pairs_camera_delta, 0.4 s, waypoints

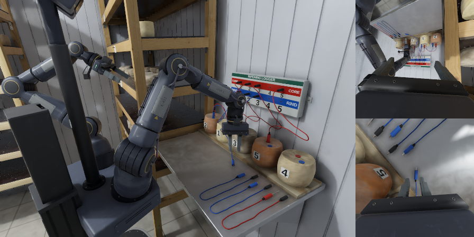R 263 138 830, 5 98 21, -99 3 13, 26. L -262 -192 848, 84 52 14, 6 -36 93, 110. Base. Camera 1404, -5 -93 -36

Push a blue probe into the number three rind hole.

R: position x=+1 y=+31 z=+11 rotation rx=-1.2 ry=-1.9 rz=+0.7 | L: position x=-1 y=+0 z=-1 rotation rx=+0.1 ry=-0.5 rz=+0.1 | base forward=+1 left=+0 turn_left=+0.0
